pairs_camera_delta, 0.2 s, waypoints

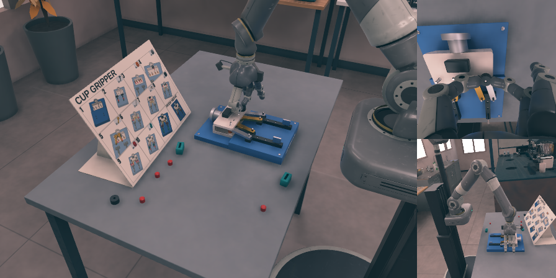R 117 -112 1256, 0 79 62, 51 -53 68, 16, tips 0 -22 157, 30 100 175, 0 17 159, -30 106 171. Base. Camera 750, 0 -79 -61

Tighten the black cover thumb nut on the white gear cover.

position x=+1 y=+2 z=+1 rotation rx=-0.1 ry=+0.0 rz=-0.2 grip=+3 thumb thumb_x=+0 thumb_y=-2 thumb_z=+0 index index_x=+0 index_y=+0 index_z=+0 middle middle_x=+0 middle_y=+2 middle_z=+0 ring ring_x=+0 ring_y=+0 ring_z=+1 | base forward=+0 left=+0 turn_left=+0.0
